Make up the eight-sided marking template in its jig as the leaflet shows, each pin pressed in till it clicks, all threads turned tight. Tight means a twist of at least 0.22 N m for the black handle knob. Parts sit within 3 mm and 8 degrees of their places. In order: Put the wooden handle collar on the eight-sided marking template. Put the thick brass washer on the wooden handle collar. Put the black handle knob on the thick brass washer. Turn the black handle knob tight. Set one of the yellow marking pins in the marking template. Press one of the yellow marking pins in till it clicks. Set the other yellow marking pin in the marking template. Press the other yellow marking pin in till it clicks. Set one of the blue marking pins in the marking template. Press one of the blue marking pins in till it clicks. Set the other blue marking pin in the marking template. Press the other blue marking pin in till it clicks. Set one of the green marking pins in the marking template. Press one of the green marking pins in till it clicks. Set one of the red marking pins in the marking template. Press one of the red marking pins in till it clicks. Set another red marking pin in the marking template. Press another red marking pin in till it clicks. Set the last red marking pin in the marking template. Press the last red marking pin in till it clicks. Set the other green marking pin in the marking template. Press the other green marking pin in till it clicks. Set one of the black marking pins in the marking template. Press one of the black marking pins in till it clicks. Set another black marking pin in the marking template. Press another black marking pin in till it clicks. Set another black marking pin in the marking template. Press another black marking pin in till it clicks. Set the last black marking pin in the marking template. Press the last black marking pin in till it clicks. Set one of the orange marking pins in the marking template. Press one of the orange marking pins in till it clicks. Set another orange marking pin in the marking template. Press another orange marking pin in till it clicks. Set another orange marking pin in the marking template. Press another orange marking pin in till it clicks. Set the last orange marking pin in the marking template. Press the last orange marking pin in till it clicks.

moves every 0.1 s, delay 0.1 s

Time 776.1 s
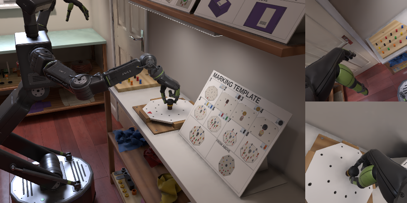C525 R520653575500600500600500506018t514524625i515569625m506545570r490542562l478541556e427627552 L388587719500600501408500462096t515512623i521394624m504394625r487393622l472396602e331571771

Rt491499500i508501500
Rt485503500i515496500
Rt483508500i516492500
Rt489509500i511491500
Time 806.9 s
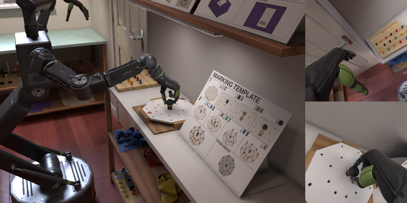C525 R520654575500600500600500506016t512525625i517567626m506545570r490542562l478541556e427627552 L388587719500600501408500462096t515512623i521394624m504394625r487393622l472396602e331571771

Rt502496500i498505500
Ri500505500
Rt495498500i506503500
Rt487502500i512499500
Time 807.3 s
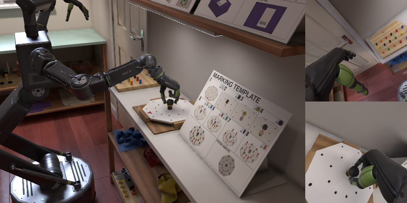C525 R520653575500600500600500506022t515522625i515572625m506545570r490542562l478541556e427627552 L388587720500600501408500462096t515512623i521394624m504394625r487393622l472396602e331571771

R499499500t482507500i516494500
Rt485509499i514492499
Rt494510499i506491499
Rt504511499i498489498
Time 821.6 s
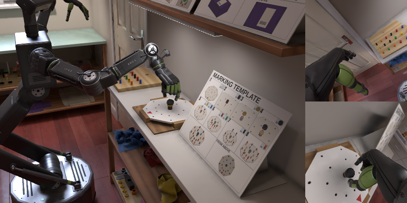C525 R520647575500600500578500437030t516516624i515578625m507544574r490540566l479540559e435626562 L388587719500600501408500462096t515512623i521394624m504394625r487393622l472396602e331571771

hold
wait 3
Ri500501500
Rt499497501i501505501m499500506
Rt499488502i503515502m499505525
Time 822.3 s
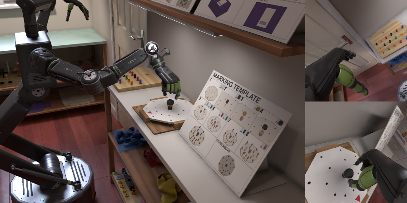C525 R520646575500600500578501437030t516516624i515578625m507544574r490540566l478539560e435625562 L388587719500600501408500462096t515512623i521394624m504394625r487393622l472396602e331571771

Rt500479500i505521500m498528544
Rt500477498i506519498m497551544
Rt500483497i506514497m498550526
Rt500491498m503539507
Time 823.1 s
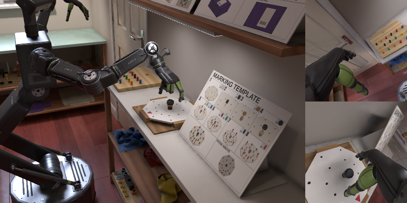C525 R520646575500600500578501437096t515488623i524606624m506606625r490540566l478539560e435625562 L388587719500600501408500462096t515512623i521394624m504394625r487393622l472396602e331571771

R487490520500494499500t500517501i500484501m500488500
R480491533500490499500t500515501m500488500
R474495542500486499500t500513500i500488500m500488500
R472500545500483499500t500514500i500488500m500488500
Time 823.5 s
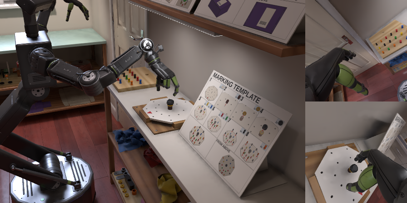C525 R515644585501600500584499446073t515504624i524590625m506594625r490540566l478539560e434626561 L388587719500600501408500462096t515512623i521394624m504394625r487393622l472396602e331571771

R473502544500481499500t500514500i500488500m500488500e495504494
R474503542501480500500t500512500i500488500m500488500e496502495
R475503540501480500500t500509500i500488500m500488500e497504497
R476504538500481499500t500509500i500488500m500488500e498504498
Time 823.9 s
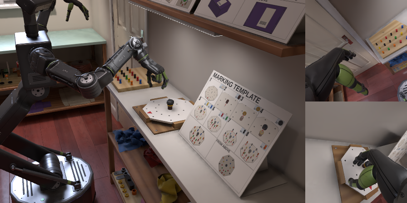C525 R504645604502600500596498472042t515520624i524575625m506579625r490540566l478539560e432628558 L388587720500600501408500462096t515512623i521394624m504394625r487393622l472396602e331571771

R478503537500481499500t500507500i500495500m500489500
R478503536501481499500t500502500i500496500m500495500
R479503536501480499500i500499500
R478503535500480499500t501508498i499494499m500496498r500500499l501501499
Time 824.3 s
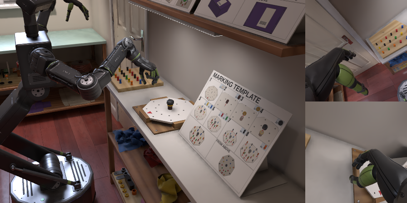C525 R494647619504600501600496500025t515526624i524566625m506567626r490540566l478539560e432630558 L388587720500600501408500462096t515512623i521394624m504394625r487393622l472396602e331571771

R478503535500481499500t500502500i500499500m500498500r500500499l501500500
R478503536501481500500t501510497i499495498m500494498l500500499
R478503536501481500500t500498501i500502501m500501501r500500501l500500501
R477503538500481499500
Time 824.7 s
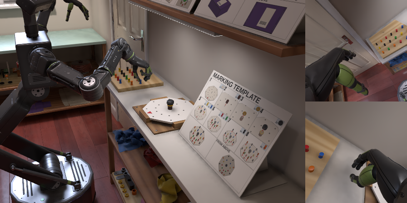C525 R485649635505600503596495528015t516532623i523562624m506563624r490540566l479539559e433632561 L388587720500600501408500462096t515512623i521394624m504394625r487393622l472396602e331571771

R476504540500481498500i501503501m500502501
R475504543501481499500e509505518
R473505544501481499500r500500499
R473507543500484499500l500500499
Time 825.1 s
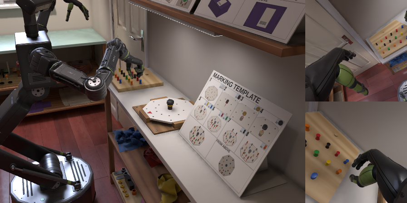C525 R475651653506600504584493554021t515529624i524565625m506565625r490540567l479539560e437635568 L388587720500600501408500462096t515512623i521394624m504394625r487393622l472396602e331571771

R476510539500487499500
R483511528500491500500
R490511515501496500500
R495507505
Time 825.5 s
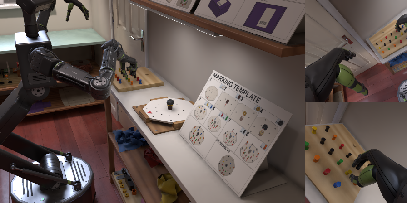C525 R467655667506600505573492568021t515529625i524565625m506565625r490540566l478539559e440639578 L388587720500600501408500462096t515512623i521394624m504394625r487393622l472396602e331571771

hold
R500499499500500500500
hold
R500500500t500505500i500495500m500495500
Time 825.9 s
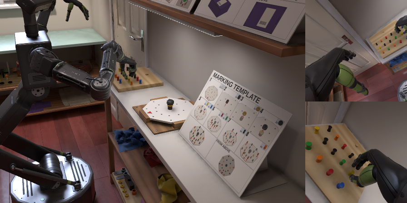C525 R466657668506600505573492568021t515529625i524565625m506565625r490540566l478539559e440640578 L388587720500600501408500462096t515512623i521394624m504394625r487393622l472396602e331571771

R500505499
R501511498t500505500i500495500m500495500
R501512498t499505500i500494500m500495500
R500509498t499505500i500495500m500495500
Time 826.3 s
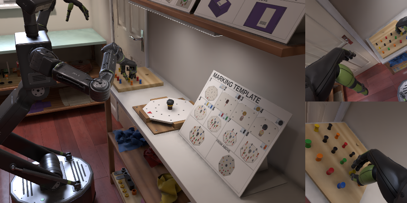C525 R467660668506600505573492568011t516533625i524560626m506560625r490540566l478539559e440641578 L388587720500600501408500462096t515512623i521394624m504394625r487393622l472396602e331571771

R499504499t500505500i500494500m500495500
Rt500500499i499499500m500497500
Rt501506498i499497499m500498499
Rt501512496i498495498m500496498r500500497l501500498
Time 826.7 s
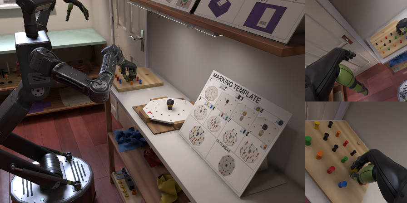C525 R467662668506600505573492568006t515535625i524557626m506556626r490540566l478539559e439642577 L388587720500600501408500462096t515512623i521394624m504394625r487393622l472396602e331571771

hold
Ri499494498m500496498r500500497l501501497
Rr500500497
Rl501500498
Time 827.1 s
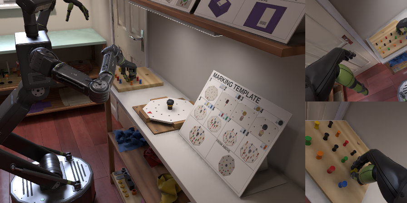C525 R467662668506600505573492568004t515537624i524556626m506556625r490540563l479540557e439642577 L388587720500600501408500462096t515512623i521394624m504394625r487393622l472396602e331571771

R500500499r500500497l500500498
hold
Rr500501497l500500498
R500500499
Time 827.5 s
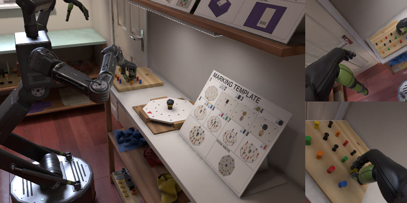C525 R467662668506600505573492568004t515537624i524556626m506556625r490540560l479540554e439642577 L388587720500600501408500462096t515512623i521394624m504394625r487393622l472396602e331571771

Rm500495498r500501497l500501498
Rt501512496i498493497l500501498
R500495499t501514495m499494497r500501498
R500485499i498492497l500501499
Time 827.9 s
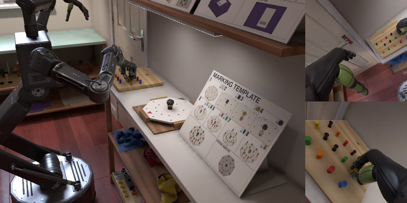C525 R467662667506600505573492568004t515537624i524556626m507556625r490541557l478541552e439642577 L388587720500600501408500462096t515512623i521394624m504394625r487393622l472396602e331571771

R501477498r499502499l500501499
R502476495
R507479486500502500500
R514483473500504500500
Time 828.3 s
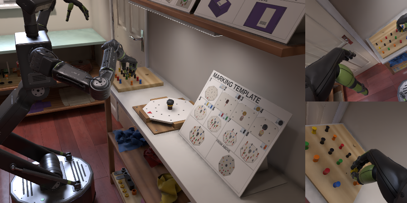C525 R468654666506600505573492568003t515538624i524556626m505556625r490543556l478542551e440639577 L388587720500600501408500462096t515512623i521394624m504394625r487393622l472396602e331571771

R521486463500506500500t501509497i498494498m500496498
R525489457500507500500e488488470
R526491454500508500500e485488468
R526492453500508500500
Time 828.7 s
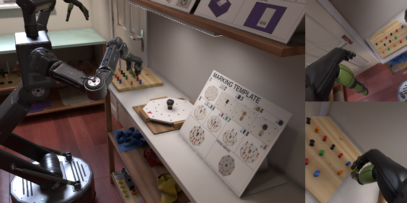C525 R477648650506600505579492561004t515537624i524556626m505556625r490543556l478542551e437635567 L388587720500600501408500462096t515512623i521394624m504394625r487393622l472396602e331571771

R526493453500509500500
R526494454499510499500
R526494454499511499500
R527493454500511500500
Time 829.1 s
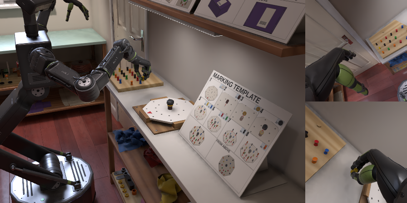C525 R489646629507600504587492549004t515537624i524556626m505556625r490543556l478542551e430631556 L388587720500600501408500462096t515512623i521394624m504394625r487393622l472396602e331571771

R527493454500511500500
R526494454500511500500
R526494454499512500500t501511497i499492497
R526493454499512499500t501509497i499493497
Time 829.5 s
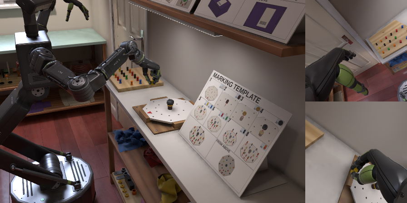C525 R500643609507600503594492534004t515537624i524556626m505556625r490543556l478542551e426628550 L388587719500600501408500462096t515512623i521394624m504394625r487393622l472396602e331571771

R527492455500511499500t501511497
R527492455500510499500t501509497i498494498
R526494454499510500500t501510497
R526495454499510500500t501512496i498493498m500495498
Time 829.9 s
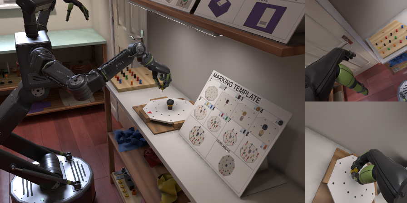C525 R512641589508600502598492518004t514537624i524556625m506556625r490543556l478542551e425626549 L388587719500600501408500462096t515512623i521394624m504394625r487393622l472396602e331571771

R526498455499509499500t502513495i498492497e506495505
R526503456499509499500t502514495m500494497e508495507
R523512460499508499500e508498507
R519523468500506499500t502513496
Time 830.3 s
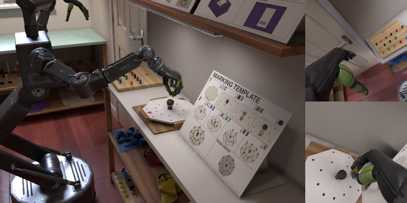C525 R524642569508600501600492505003t514538624i524556626m506556625r490543556l478542551e428625552 L388587719500600501408500462096t515512623i521394624m504394625r487393622l472396602e331571771

R512528479500504499500
R505526490499503500500
R501517498t501511496m500495498
R499507500t501509498i499494498m500496499
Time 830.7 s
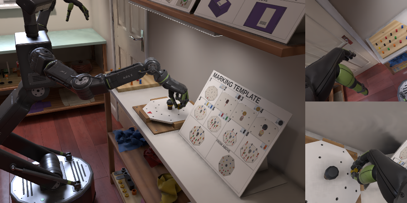C525 R529653561508600500600492499003t514537624i524556625m506556625r490543556l478542551e429627553 L388587719500600501408500462096t515512623i521394624m504394625r487393622l472396602e331571771

R499500501500500499500
Rt502510497m500496498
hold
hold
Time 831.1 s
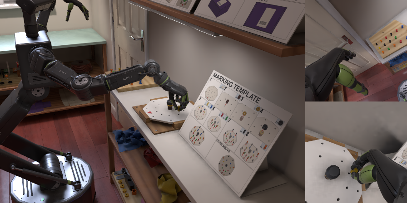C525 R529654561508600500600492499003t514537625i524556626m506556625r490543556l478542551e428628553 L388587719500600501408500462096t515512623i521394624m504394625r487393622l472396602e331571771

hold
R498498501
hold
hold
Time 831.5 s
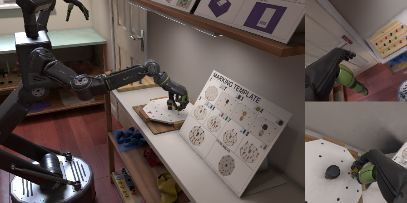C525 R529654561508600500600492499003t515537624i524556626m506556625r490543556l478542551e428628553 L388587719500600501408500462096t515512623i521394624m504394625r487393622l472396602e331571771

hold
R499499501t502513495i498493497m500494497
R498501501t502514495
R498504501
R499506501
R500507501
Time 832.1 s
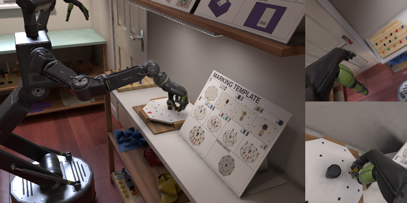C525 R528655561508600500600492499003t515538624i524556625m506556625r490543556l478542551e428628553 L388587719500600501408500462096t515512623i521394624m504394625r487393622l472396602e331571771

R499508500
R499509500t502514495i498492497m500494497
R499509500t502516494i498491497m500493497
R499507500t502518493i498490496m500492496
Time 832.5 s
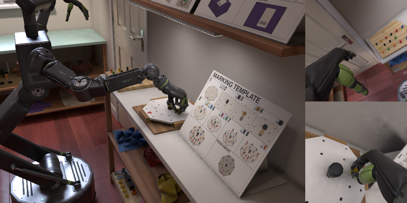C525 R528658561509600500600491499003t515538624i524556625m506556625r490543556l478542551e427629552 L388587720500600501408500462096t515512623i521394624m504394625r487393622l472396602e331571771

Rt502519493
Ri497489496
Ri497490497
Rt502514495i498493498m500493497
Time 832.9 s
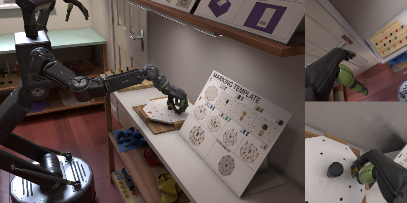C525 R528658561509600500600491499002t515539624i525556625m506556625r490543556l478542551e427629552 L387587720500600501408500462096t515512623i521394624m504394625r487393622l472396602e331571771

R500502501t501505499i499497499m500498499
R500499501t500499500i500501499m500501500
R500497501t500497500i500503499m500503500
R500494501t500495500i500505500m500505500
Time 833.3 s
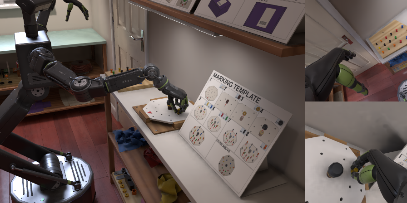C525 R528658561509600500600491499004t515538624i525557626m506557625r490543556l478542551e427629552 L388587719500600501408500462096t515512623i521394624m504394625r487393622l472396602e331571771

R501485501
R502477500i500502500m500502500
R501482500i500501500m500501500r500499502l500499501
Rt500499500i499501500r500498506l501498505
